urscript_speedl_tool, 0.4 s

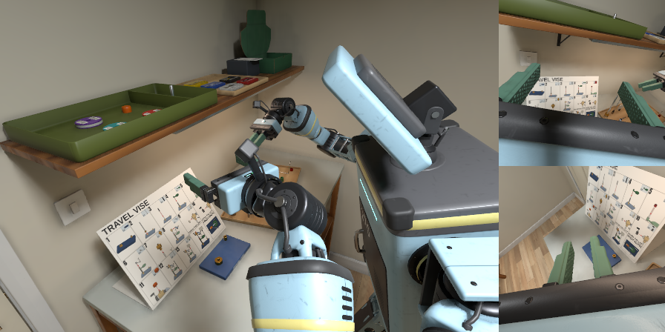R -12 393 858, -61 50 -61, -60 21 77, 24. L -74 256 462, -63 7 77, 78 -1 63, 110. Base. Camera 782, -2 48 88, 100 4 0

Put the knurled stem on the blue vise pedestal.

speedl(in_tool([-0.188, 0.052, 0.179, 0.17, -0.93, -0.15]), a=5) # right
rq_move(200) # right
speedl(in_tool([0.000, 0.000, 0.000, 0.00, 0.00, 0.00]), a=5) # left
rq_move(0) # left
set_base([0.000, 0.000, 0.000])
